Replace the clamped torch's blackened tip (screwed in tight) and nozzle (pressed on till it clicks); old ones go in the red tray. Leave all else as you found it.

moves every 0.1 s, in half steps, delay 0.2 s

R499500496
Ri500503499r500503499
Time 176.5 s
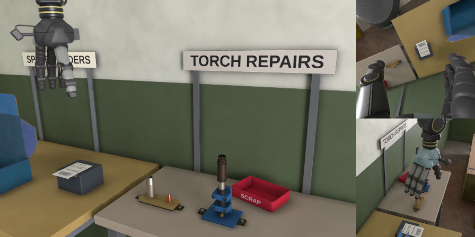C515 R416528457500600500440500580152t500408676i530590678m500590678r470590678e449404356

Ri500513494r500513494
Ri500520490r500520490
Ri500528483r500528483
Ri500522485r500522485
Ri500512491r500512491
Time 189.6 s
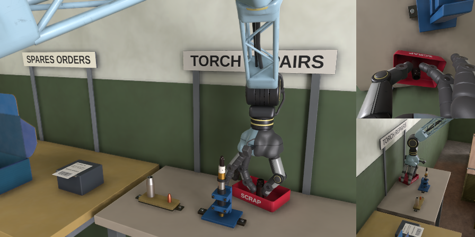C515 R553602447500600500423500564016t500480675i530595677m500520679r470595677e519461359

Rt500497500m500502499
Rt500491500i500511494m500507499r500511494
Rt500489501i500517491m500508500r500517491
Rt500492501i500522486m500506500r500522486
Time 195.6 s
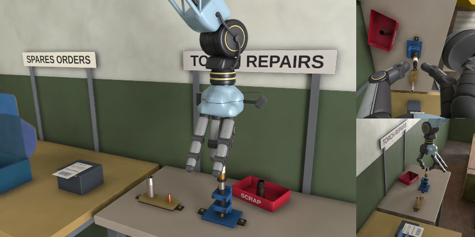C515 R524571427500600500456500410024t500475675i530623658m500522678r470621660e455421376

R499502496500494500500t500504500m500496500
R499500496500492500500t500504500m500496500
R501500496500492500500t500504500m500496500
R500500498500492500500t500504500m500496500
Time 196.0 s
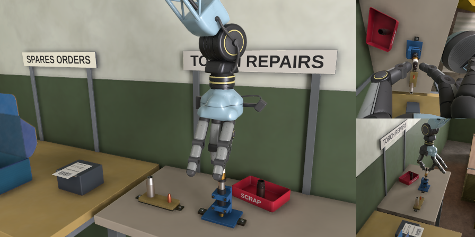C515 R524572427500600500459500409015t500480675i530625657m500518678r470621661e455422377

R500500498500490500500t500499500m500496500
R501500496500482500500m500496500
R501500496502470500500t500505499i500499501m500494498
R500500498502458500500t500516494i500494505m500479490r500501499
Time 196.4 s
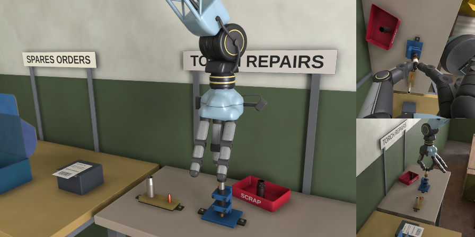C515 R524572427500600500467500405010t500481676i530625657m500514678r470621661e456421376

R500500498500448500500t500525489i500493506m500466480r500497503
R500500498500438500500t500526487i500492506m500462476r500493505
R499500496500434500500t500526487i500492506m500461476r500492506
R501500496500436500500i500492506r500492505
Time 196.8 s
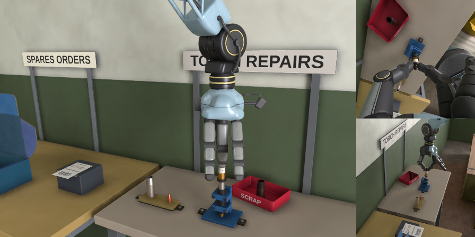C515 R524572427500600500503500400005t500484675i530618662m500512677r470617664e460420373

R499500496500444502500i500492505r500492505e525506494
R499498496500466502500i500492505r500492505
Ri500492505r500492505
R500500498500498500500i500492505r500492504
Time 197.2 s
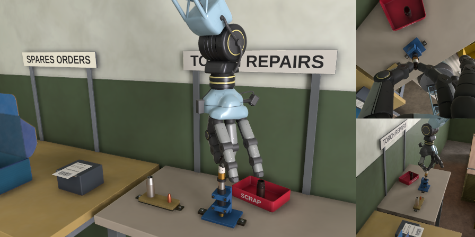C515 R524572427500600500540500408004t500484675i530608669m500512677r470607670e464419369

Ri500492505
R499498496502494500500i500492504r500496502
R499500496502458500500r500496502
R499500496500418500500
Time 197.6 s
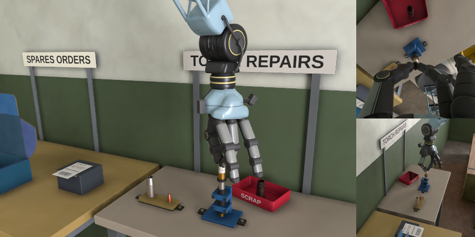C515 R524572427500600500545500411004t500485675i530598675m500512677r470598675e465419369

R499500496500396500500
R499500496500390502500
R499500496500390502500
R499500496500392502500
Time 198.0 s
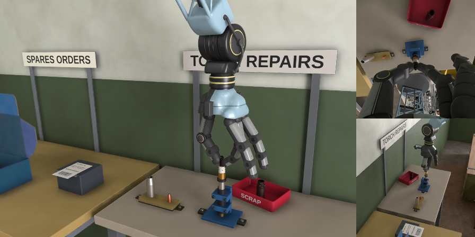C515 R524572427500600500589500455004t500485675i530596676m500512677r470596676e472418364

R499500496500392502500
R499500496500392502500
R499500496500392502500i500499501r500499500e547514481
R497500497500392500500
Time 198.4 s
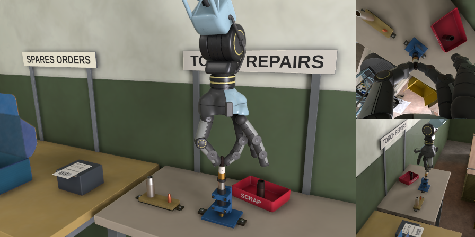C515 R524572427500600500595500531004t500485675i530596676m500512677r470596676e480418358

R499500496500392500500
R497500497500392502500
R499500496498392502500
R499500494498394502500
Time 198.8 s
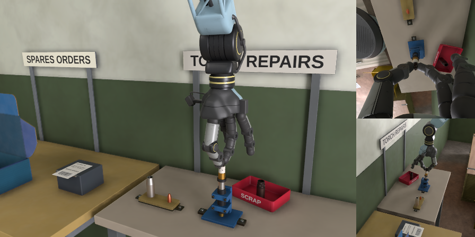C515 R524571428501600500546499589004t500485675i530595677m500512677r470595676e489419351

R499500494500396500500
R499500494500396502500
R499500494498396502500e550532485
R499502494498398500500
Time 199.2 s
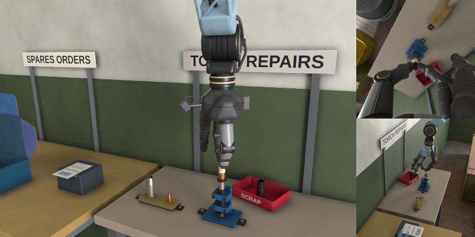C515 R524571428500600501472500596004t500485675i530595677m500512677r470595676e497421345

R499502494500398500500
R499502494500398500500
R499502494498400502500
R499502494498402500500
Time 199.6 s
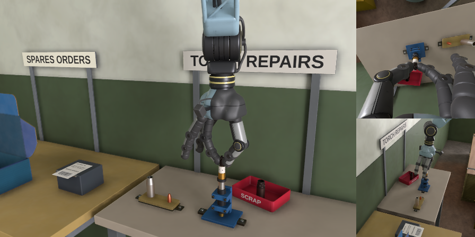C515 R524571428500600501415500552004t500485675i530595677m500512677r470595676e506425339

R499502494500402500500e545542490
R499502494500400500500
R501502494500400500500
R499502496500406500500
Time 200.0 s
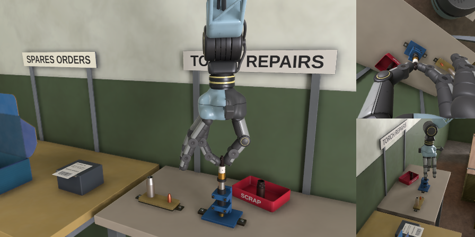C515 R524571428500600500401500483004t500485675i530595677m500512677r470595676e514431333

R501502496500438500500
R501502496500474500500
hold
hold
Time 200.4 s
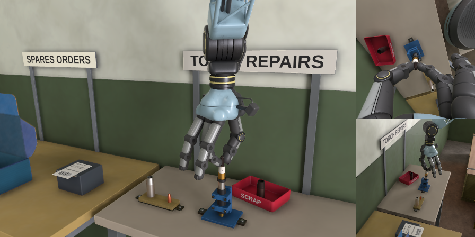C515 R524571428500600500420500440004t500485675i530595677m500512677r470595676e519435329

R499502496500498500500t500520490i500500499m500468483
R499502496500496500500t500508497i500500499m500487495
R501502496500500500500t500499500i500501500m500500501
R501502496500512500500i500501500m500501500
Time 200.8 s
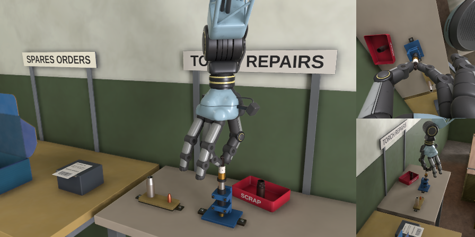C515 R524571427500600500421500439006t500484675i530595676m500513677r470595676e519435329

R500502498500544500500
R500502498500576500500t500500499m500500499
R499502496500594500500t500498500m500502500
R499502496500598500500t500497500m500502500e467486543
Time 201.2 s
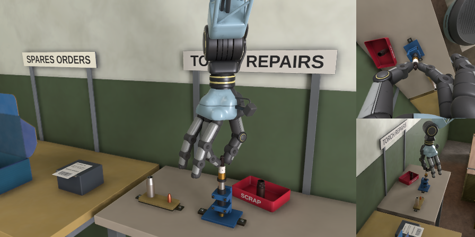C515 R524571428500600500407500463009t500483675i530595676m500515678r470595676e516433331

R501500496500600500500t500497500m500502500
R502500498502600498500
R500498498500600498500t500499500i500514492m500502500r500514492
R497500497500600500500i500516491r500515492
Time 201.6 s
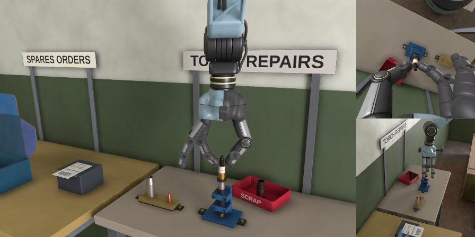C515 R524572427500600500406500533014t500480675i530595676m500517677r470595676e509427337

R499500496500602500500i500517490r500516491
R501500496500604500500i500514490m500501501r500513492
R500498498500604500500t500499501i500512491r500512491e465496543
R500500498500604498500i500509492r500511492
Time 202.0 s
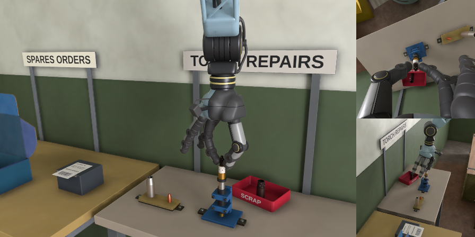C515 R524572427500600500461500592016t500479675i530616664m500519678r470615665e500422343

R501500496500604498500i500506495m500501500r500508494
R499498496502602500500
R499500496502602500500i500502498r500501499
R499500496500604500500
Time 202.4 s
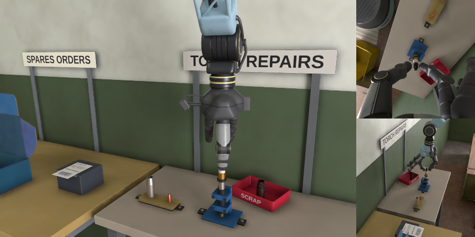C515 R524572427500600500525500597018t500478676i530624658m500519678r470624658e492420349

R498500498500606500500r500502498
R500500498500606498500
R501500496500608498500i500501500
R500500498500608500500
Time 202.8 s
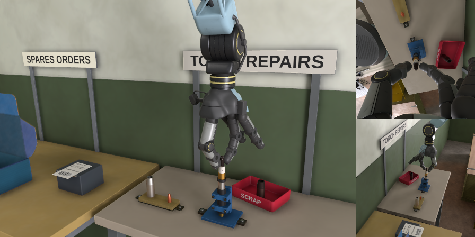C515 R524572427500600500585500553018t500478676i530624657m500520678r470622659e483418355

R500500498500608500500
R499500496500608498500e461512544
R498500498500608498500
R500500498500608498500
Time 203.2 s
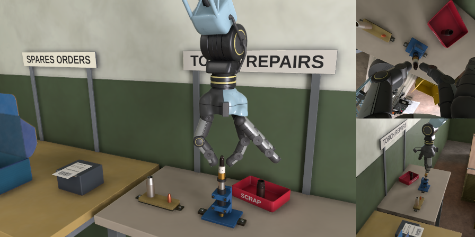C515 R524571427500600500595500468018t500478676i530625657m500520678r470622659e475418361

R502500498500608500500
R500500498502608500500
R499500496502606498500
R499500496500604498500
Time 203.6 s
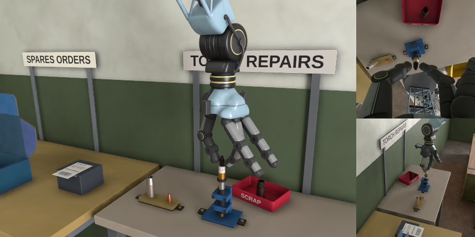C515 R524571427499600500553501415018t500478676i530625657m500520678r470622659e467418367

R500500498500604500500t500504500m500496500r500502498
R502502498500604500500t500505500m500494500
R499500496500588500500t500505500
R497500497500554500500t500505500m500494500
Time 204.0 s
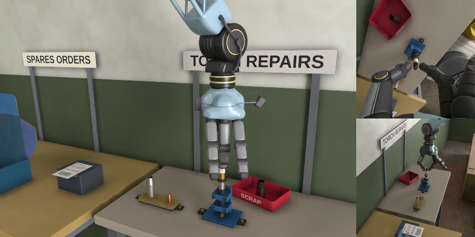C515 R524571427500600500472500404011t500481676i530625657m500516678r470622660e458420374

Rt500501500m500494500
R501500496500500500500t500505498i500499501m500493497
R501502496500478500500t500510496i500496504m500485493r500499501
R502502498500442500500t500516492i500492507m500478488r500495504
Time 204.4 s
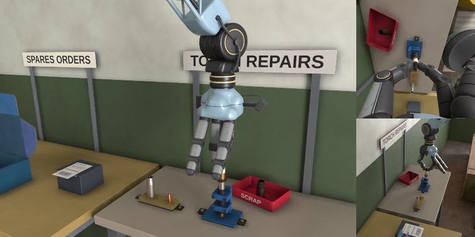C515 R524571427500600500457500409008t500482677i530625657m500513679r470622660e455421376

R501500496500410500500t500516493i500491507m500478489r500492506
R502500498500398500500t500516493i500492507m500477489r500491507
R500500498500396500500i500492506r500492506
R500500498500394500500i500492505r500492505
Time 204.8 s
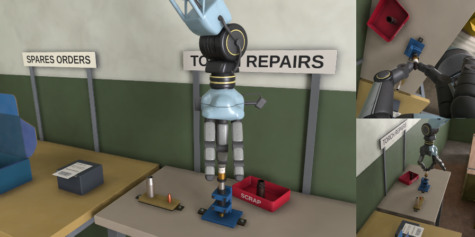C515 R524572427500600500511500401005t500484676i530615665m500512678r470614666e461420372

R500500498500392500500i500492505r500496502
R500500498500392502500i500494504r500497502
R500500498500392502500i500493504r500494503e548504479
R499500496502392502500
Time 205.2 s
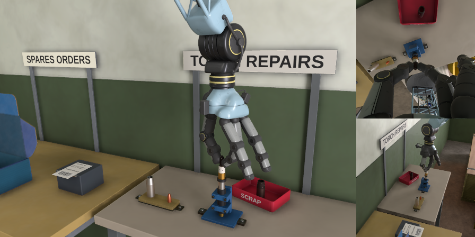C515 R524571427500600499577499436005t500484675i530606671m500513678r470607670e469418366

R499500496502392502500i500497502r500496502
R499500496500392502500i500497501r500496502
R500500498500390502500r500495502
R497500497500392502500
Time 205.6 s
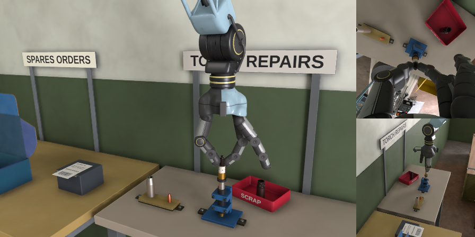C515 R524571427500600500598500519005t500484675i530600674m500513678r470600674e478417359

R497500497500392500500i500497501r500496501
R497500497500392500500i500496502r500498501
R497500497500394502500
R499502496498396502500
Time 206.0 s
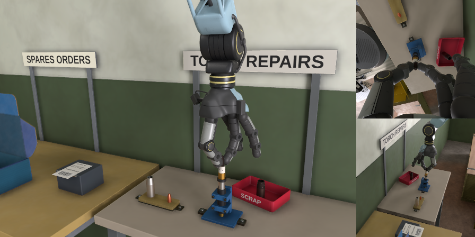C515 R524571428501600500556499583005t500484675i530596676m500513678r470595676e486418353

R499502496498396502500
R497500497500396500500
R499500496500398502500
R499502494500398502500
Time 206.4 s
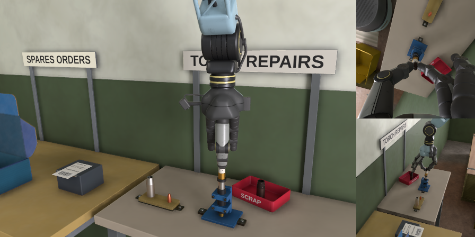C515 R524571428500600500494500600005t500484675i530595676m500513678r470595676e495420347

R499502494498396500500e548534485
R499500494500396500500
R499502496500398500500
R499502496500400500500
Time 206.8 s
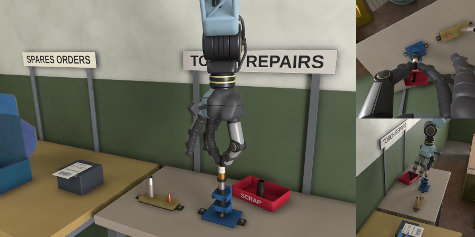C515 R524571428500600500428500569005t500484675i530595676m500513678r470595676e504424340

R499502496498400500500
R499502496498402500500
R499502496500402500500
R499502496500402500500
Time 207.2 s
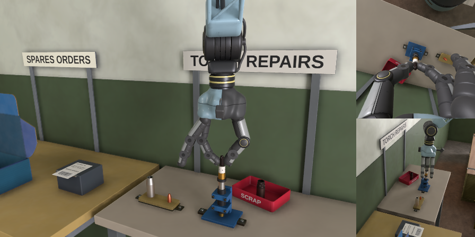C515 R524571428500600500400500505005t500484675i530595676m500513678r470595676e512429334

R501502496500404502500
R501502496500430500500e533540499
R501502496500466500500
hold
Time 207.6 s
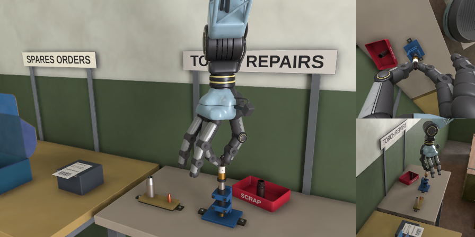C515 R524571428500600500417500444005t500484675i530595676m500513678r470595676e519435329

hold
Rt500514494m500478489
R501502496500498500500t500507498m500489496
R499502496500494500500t500499500m500499500
R499502496500498500500m500501500
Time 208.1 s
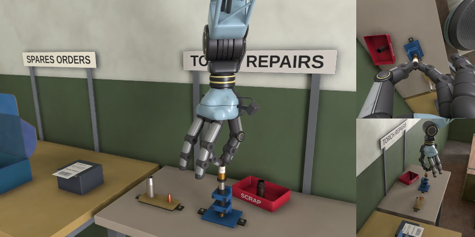C515 R524571428500600500420500440006t500484676i530595676m500513678r470595676e520436329

R501502496500512500500
R501502496500544500500t500500499m500501500
R499502496500576500500t500499500m500501500
R498500498502594498500t500495500m500504500
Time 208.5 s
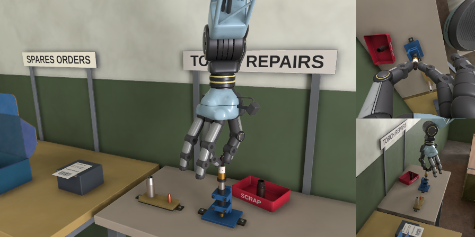C515 R524571427500600500417500444009t500482676i530595676m500515678r470595676e519435330

R500500498502598498500
R500498498500598500500i500502499r500502499
R499500496500600500500t500499500i500515492m500502500r500515492
R499500496500600500500i500522487r500519489
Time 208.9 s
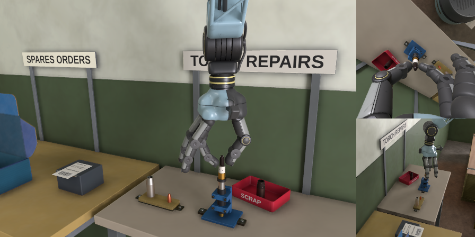C515 R524571427500600500400500507016t500479676i530595676m500518678r470595676e511428335

R500498498500600500500i500522486r500522486
R502498498500602500500i500514490r500516489
R502500498500604498500i500509493r500510492e465494545
R499500496500604498500r500505496
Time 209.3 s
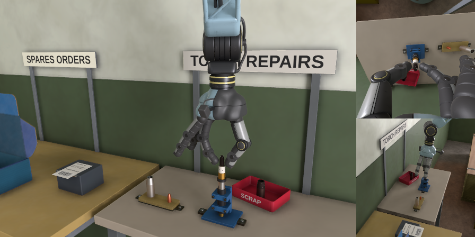C515 R524571427500600500430500571018t500478676i530618663m500519678r470617664e502424341

R499500496502602500500i500503497r500504496
R499500496502602500500i500503497r500504496
R499498496500604500500i500503497r500502498
R500500498500604500500i500504496
